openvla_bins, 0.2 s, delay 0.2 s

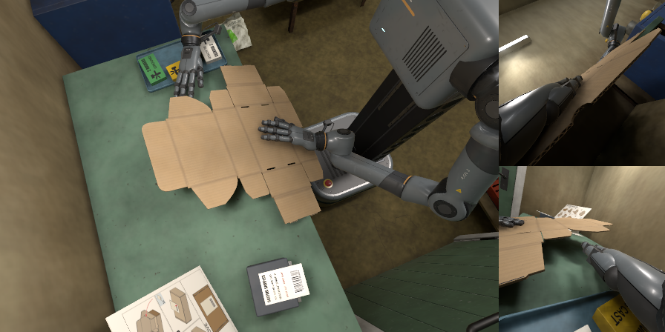R -168 -272 994, 20 69 69, -31 72 -62, 28, tips 58 103 74, 33 143 97, 6 153 101, -22 144 97. L 90 -85 986, -77 25 58, 63 36 69, 28, tips 58 -103 74, 33 -142 96, 6 -153 102, -22 -144 97. Base. Camera 1657, -1 -29 -96

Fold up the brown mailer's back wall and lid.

134 158 120 126 127 118 73 128 128 128 128 128 128 128 128 128 128 128 128 128 128 128 128 127 128 73 128 128 128 128 128 128 128 128 128 128 128 128 128 128 128
